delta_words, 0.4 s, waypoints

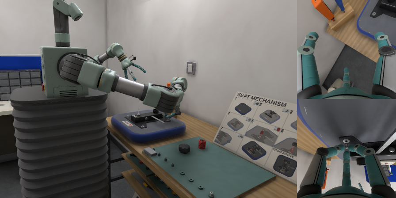R 123 394 1203, -18 87 45, -97 -24 8, 11, tips 0 -14 146, 12 7 146, -10 6 146. L -84 213 1503, 59 81 -4, -4 -1 -100, 142, tips 0 82 147, 71 -41 147, -71 -41 147. Base. Camera 479, 1 24 97, 100 -3 0

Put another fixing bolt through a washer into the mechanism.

R right 3 up 2 near 7 tipaway 19 tipleft 7 close 1t500501500i500498500m500500500 L right 0 B500500500
